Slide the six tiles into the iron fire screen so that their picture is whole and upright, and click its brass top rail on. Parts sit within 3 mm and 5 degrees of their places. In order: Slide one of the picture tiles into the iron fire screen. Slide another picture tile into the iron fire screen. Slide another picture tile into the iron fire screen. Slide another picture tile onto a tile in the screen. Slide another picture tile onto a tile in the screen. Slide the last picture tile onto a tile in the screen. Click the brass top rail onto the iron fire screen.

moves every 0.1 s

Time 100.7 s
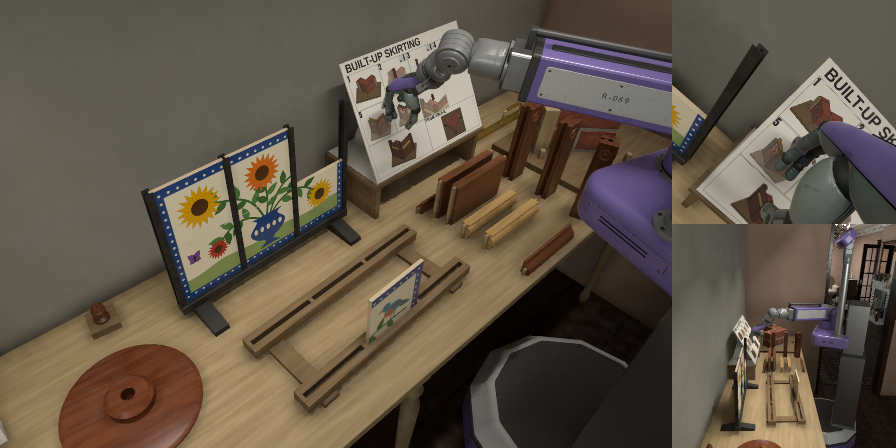C542 R537654511503600505431498572035t515523622i524572622m506572623r491532578l482532570e580605480

B514480500
B511485500
B507490500
B504495500
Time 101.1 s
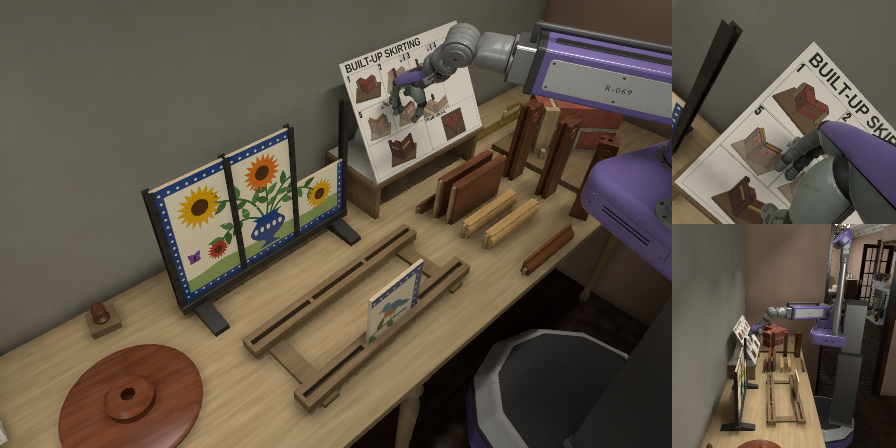C542 R541654517503600505431498572035t515523622i524572622m506572623r491532578l482532570e585605488

hold
hold
hold
hold
R500500494
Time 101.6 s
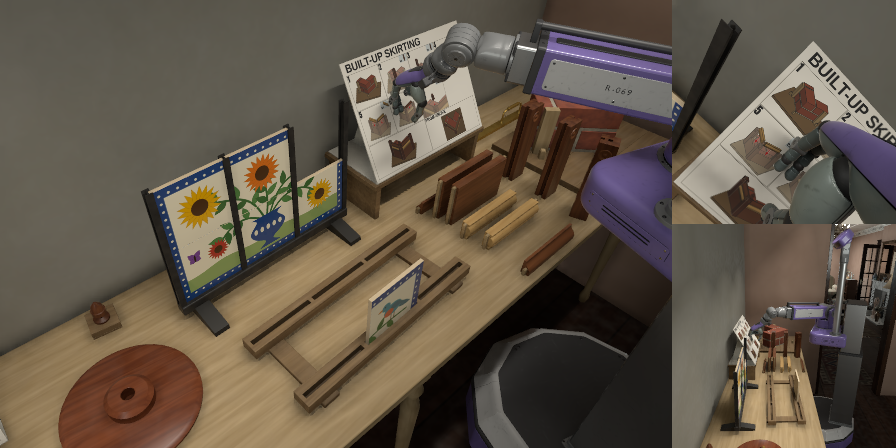C542 R541654517503600506431498572035t515523622i524572622m506572623r491532578l482532570e585605488

R498502485
R495504473500501499500
R493505463
R491507453499501499500
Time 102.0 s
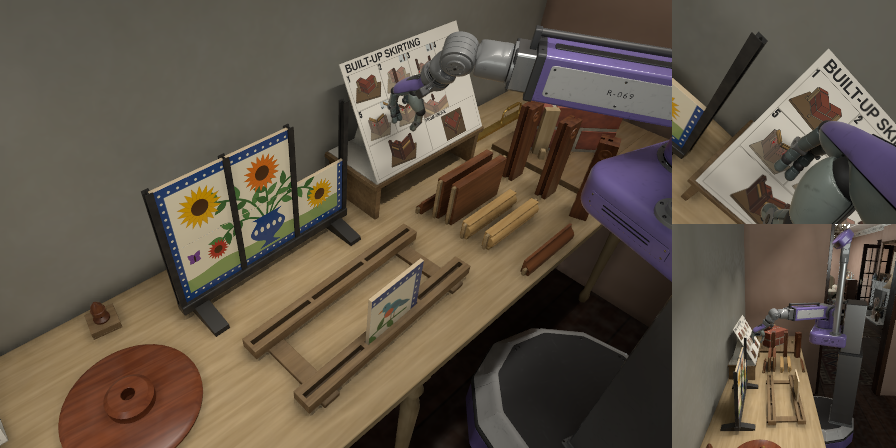C542 R539656508504600506431499573035t515523622i524572622m506572623r491532578l482532570e583607480

R492508447499501499500
R493509443
R496509442500501500500
R498509442
